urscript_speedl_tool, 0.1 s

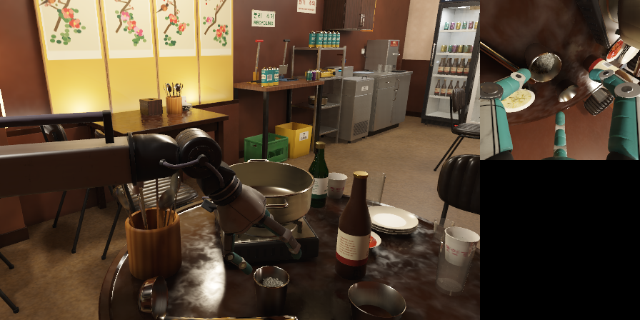R 60 375 610, 53 83 19, 78 -56 27, 100, tips 0 -58 147, 50 29 147, -50 29 147. Camera 513, 0 31 95, 100 0 0

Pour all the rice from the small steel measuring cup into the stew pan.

speedl(in_tool([0.001, -0.001, 0.005, 0.00, 0.00, 0.00]), a=5)
rq_move(75)
set_thumb([0.000, 0.000, 0.000])
set_index([0.000, 0.000, 0.000])
set_middle([0.000, 0.000, 0.000])
